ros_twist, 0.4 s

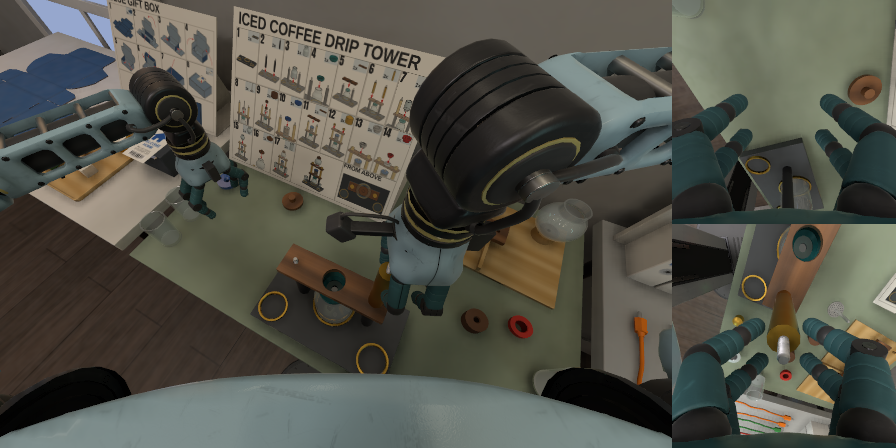R 241 -82 1018, 0 0 -100, 100 -5 0, 32, tips 19 -24 131, 19 24 131, -19 23 131, -19 -23 131. L 463 240 892, 0 0 -100, 71 -71 0, 62, tips 19 39 131, 19 -39 131, -19 -39 131, -19 39 131. Base. Head 0 58. Camera 122 1 1334, 53 0 -85, 0 -100 0

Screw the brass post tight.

right_twist: {linear: {x: 0.023, y: 0.010, z: 0.000}, angular: {x: 0.00, y: 0.01, z: 1.31}}
right_gripper: {position: 0.031}
right_thumb: {thumb_x: 0.000, thumb_y: 0.000, thumb_z: 0.000}
right_index: {index_x: 0.000, index_y: 0.000, index_z: 0.000}
right_middle: {middle_x: 0.000, middle_y: 0.000, middle_z: 0.000}
right_ring: {ring_x: 0.000, ring_y: 0.000, ring_z: 0.000}
left_twist: {linear: {x: 0.000, y: 0.000, z: 0.000}, angular: {x: 0.00, y: 0.00, z: 0.00}}
left_gripper: {position: 0.062}
left_thumb: {thumb_x: 0.000, thumb_y: 0.000, thumb_z: 0.000}
left_index: {index_x: 0.000, index_y: 0.000, index_z: 0.000}
left_middle: {middle_x: 0.000, middle_y: 0.000, middle_z: 0.000}
left_ring: {ring_x: 0.000, ring_y: 0.000, ring_z: 0.000}
cmd_vel: {linear: {x: 0.000, y: 0.000}, angular: {z: 0.000}}
head: {pan: 0.00, tilt: 0.00}
